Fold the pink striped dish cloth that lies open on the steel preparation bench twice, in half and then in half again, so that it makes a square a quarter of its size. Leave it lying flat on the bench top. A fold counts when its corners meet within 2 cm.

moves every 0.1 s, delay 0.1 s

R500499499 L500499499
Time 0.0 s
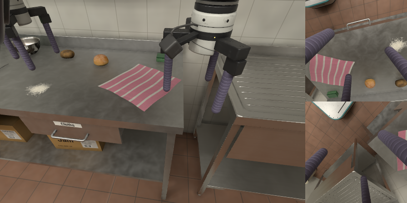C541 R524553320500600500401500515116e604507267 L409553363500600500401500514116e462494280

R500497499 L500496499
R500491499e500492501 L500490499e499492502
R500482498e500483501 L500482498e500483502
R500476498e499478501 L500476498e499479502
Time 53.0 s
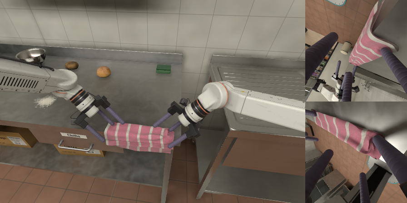C541 R510625347434575495549547573092e627565287 L460625353562575478473546585099e387520294

R500504503 L501502503
hold
R500504500
hold
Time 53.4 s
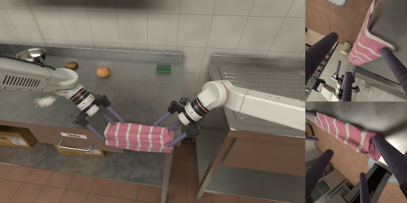C541 R510625348434575495549548573092e626566287 L460625354562575478473547584099e387520295

hold
hold
hold
hold
hold
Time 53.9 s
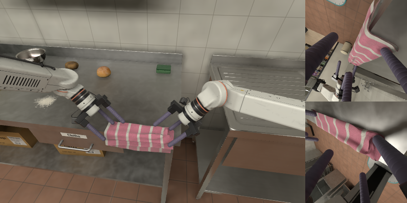C541 R510625348434575495549548573092e626566288 L460625354562575478473547584099e387520295

hold
hold
R499504492 L500503493
R498504486 L499503487
R498504481 L498502482
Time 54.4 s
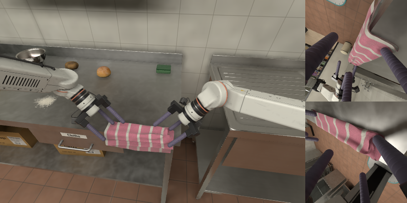C541 R510625346434575495549547573093e627565286 L460625352562576478473546585099e386520292

R498504480 L498502481
R498504483 L498502484
R498504486 L499502488
L499503492
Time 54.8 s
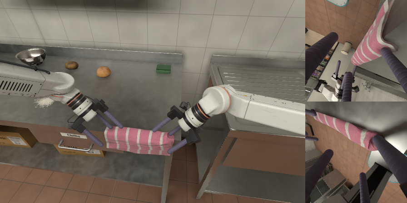C541 R509625340434575496549547574093e629565284 L459625346562576478473546585100e384518289

R499504496
hold
hold
hold
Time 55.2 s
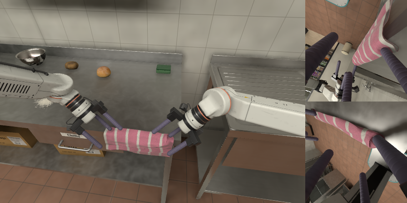C541 R509625339434575495549547573093e629565284 L459625346562576478473546585099e384518288

hold
hold
hold
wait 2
R500504502 L501502503
